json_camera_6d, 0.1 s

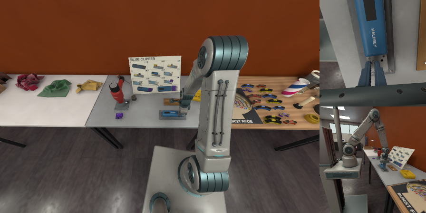R 163 56 814, 0 59 81, 6 -81 58, 7. Base. Camera 730, 0 -59 -81
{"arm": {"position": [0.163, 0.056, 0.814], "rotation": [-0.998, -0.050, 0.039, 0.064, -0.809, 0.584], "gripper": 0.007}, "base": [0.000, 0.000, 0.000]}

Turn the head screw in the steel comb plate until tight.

{"arm": {"position": [0.163, 0.056, 0.814], "rotation": [-0.998, -0.052, 0.041, 0.066, -0.809, 0.584], "gripper": 0.000}, "base": [0.000, 0.000, 0.000]}
